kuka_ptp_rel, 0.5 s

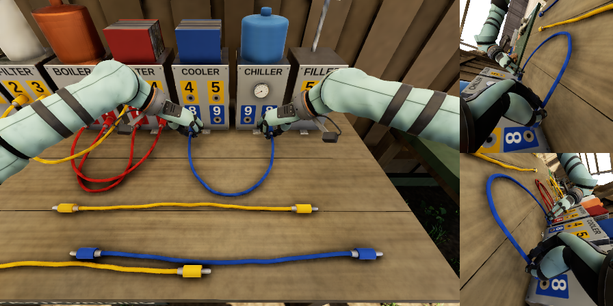R joints 99 61 -74 87 120 -51 -36, 663 -110 45, 37 3 -93, 10 99 7, 6, tips 12 28 104, 22 43 105, 4 50 105. L joints 89 54 -54 78 126 -71 -46, 663 109 44, 35 -9 -93, 10 99 -6, 7, tips 14 -31 103, 17 -49 104, 3 -52 105. Torso joints 111. Base. Head 0 27. Camera 253 0 389, 70 0 -72, 0 -100 0

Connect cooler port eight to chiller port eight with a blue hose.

R: PTP_REL {A1 -0.03, A2 -3.00, A3 1.27, A4 -6.08, A5 2.57, A6 -2.52, A7 -3.11}
R: GRIP(0.0)
L: PTP_REL {A1 1.24, A2 -2.92, A3 0.45, A4 -6.58, A5 1.37, A6 -2.34, A7 -2.86}
L: GRIP(0.0)
